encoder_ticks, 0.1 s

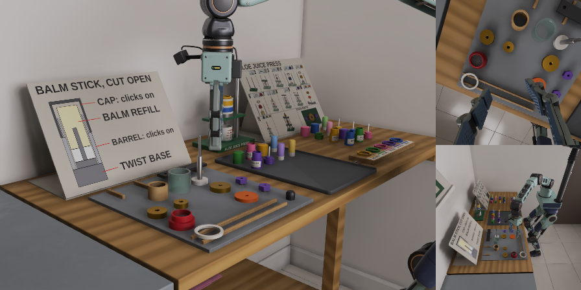R joints -50 61 9 48 -8 71 17, 430 544 182, 0 1 -100, 64 -77 0, 68. Torso joints 384. Base. Camera -271 1309 441, 65 -72 -26, -74 -67 1
1480,2745,2151,2594,1954,2855,2243,68,384,0,0,2048

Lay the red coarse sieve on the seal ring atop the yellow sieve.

1480,2746,2152,2592,1954,2855,2243,68,384,1,12,2048
